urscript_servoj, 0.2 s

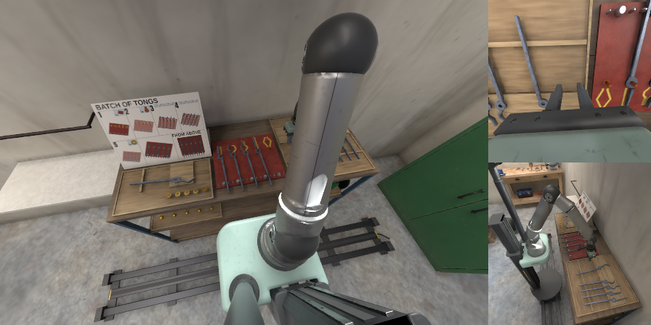R joints 12 27 -15 116 12 38 -38, 451 -187 76, 0 0 -100, -6 100 0, 28. Torso joints 508. Base. Camera 0 137 685, 52 -10 -85, -19 -98 0
servoj([0.2060, 0.4717, -0.2663, 2.0294, 0.2013, 0.6615, -0.6630])
rq_move(190)
set_torso([0.508])
set_base([0.000, 0.000, 0.0000])

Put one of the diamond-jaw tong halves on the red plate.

servoj([0.2957, 0.5368, -0.2627, 1.9191, 0.2056, 0.7134, -0.7394])
